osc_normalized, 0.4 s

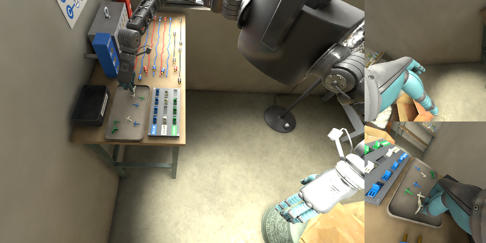R 549 -337 28, 3 -2 -100, 79 62 1, 0, tips 15 38 124, 18 51 126, 6 44 66, -10 42 58. L 424 394 187, 0 0 -100, -100 0 0, 96, tips 15 12 123, 21 -106 124, 4 -106 125, -13 -107 122. Camera 731 234 700, -35 -36 -87, -78 62 5

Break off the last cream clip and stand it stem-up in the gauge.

[-0.014, 0.027, 0.016, -0.299, -0.304, -0.002, 1.00, 0.000, 0.000, 0.000, 0.000, 0.000, 0.000, 0.000, 0.007, -0.013, 0.000, 0.003, -0.006, 0.000, 0.000, 0.000, 0.000, 0.000, 0.000, -1.00, 0.000, 0.000, 0.000, 0.000, 0.000, 0.000, 0.000, 0.000, 0.000, 0.000, 0.000, 0.000]
